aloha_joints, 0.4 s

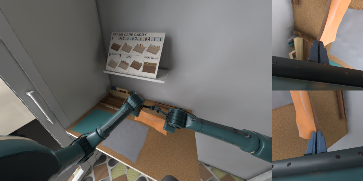R joints 71 26 -88 107 36 -81 3, 507 -44 179, 59 4 -81, 80 -17 57, 2. L joints 31 15 -33 106 7 -95 114, 546 144 183, 59 6 -80, -80 18 -57, 2. Torso joints 480. Base. Head 18 33. Camera 113 26 628, 80 26 -54, 31 -95 0
[0.547, 0.268, -0.568, 1.844, 0.126, -1.659, 1.998, 0.02, 1.234, 0.449, -1.542, 1.868, 0.629, -1.420, 0.057, 0.02, 0.480, 0.000, 0.000, 0.000, 0.314, 0.577]

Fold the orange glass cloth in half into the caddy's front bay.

[0.546, 0.269, -0.567, 1.842, 0.126, -1.657, 1.998, 0.01, 1.233, 0.448, -1.543, 1.866, 0.628, -1.419, 0.056, 0.00, 0.480, 0.004, 0.004, 0.010, 0.313, 0.578]
